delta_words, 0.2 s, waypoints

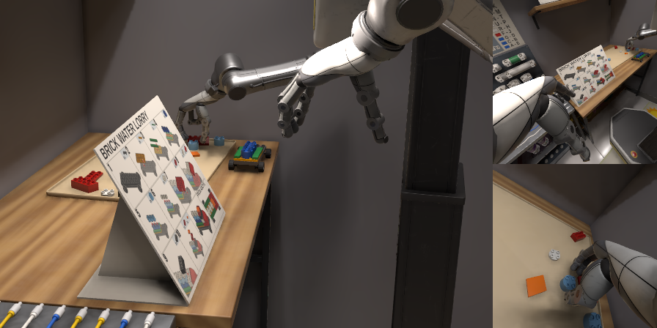R -143 539 1982, 0 100 0, -89 0 46, 44, tips 14 21 134, 25 81 135, 7 81 135, -11 44 71. L 128 233 929, 15 94 30, 90 0 -44, 104, tips 9 10 133, 25 -112 135, 6 -113 135, -11 -113 131. Base. Camera 578, 1 30 95, 100 -2 0

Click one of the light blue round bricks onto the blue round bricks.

R down 11 tipaway 0 close 7t501503500i500495500m500495500r500500499 L right 0i500500500 B500500500
